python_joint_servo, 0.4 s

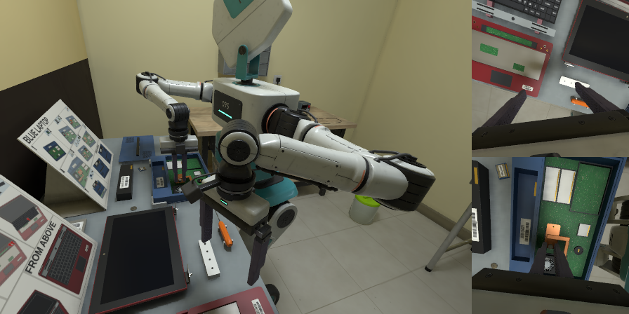R joints 96 21 -98 122 -89 82 21, 309 -35 38, 1 1 -100, -98 17 0, 19. L joints 102 87 -89 118 -83 101 -132, 347 412 117, 0 0 -100, 28 -96 0, 128. Torso joints 284. Base. Camera 526 684 512, -49 -75 -45, -86 50 9
right.servo_j([1.674, 0.365, -1.706, 2.137, -1.548, 1.429, 0.369])
right.gripper.move(0.019)
left.servo_j([1.772, 1.512, -1.549, 2.056, -1.455, 1.765, -2.300])
left.gripper.move(0.128)
torso.move(0.284)
base.move(0.000, 0.000, 0.000)

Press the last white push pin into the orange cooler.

right.servo_j([1.705, 0.367, -1.703, 2.134, -1.511, 1.434, 0.360])
right.gripper.move(0.027)
